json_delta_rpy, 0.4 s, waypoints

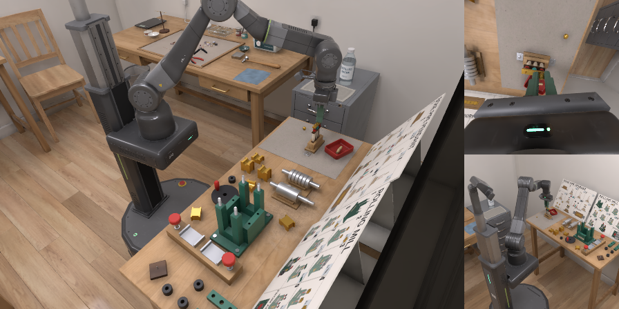R 669 193 118, 0 0 -100, -11 99 0, 12. Base. Camera 900 -751 753, -42 64 -64, 87 49 -7

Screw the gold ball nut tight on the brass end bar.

{"arm": {"position": {"x": 0.5, "y": -0.1, "z": 0.1}, "rotation": {"roll": 0.0, "pitch": -0.1, "yaw": -48.5}, "grip": 0.00}, "base": {"forward": 0.1, "left": 0.1, "turn_left": 0.0}}
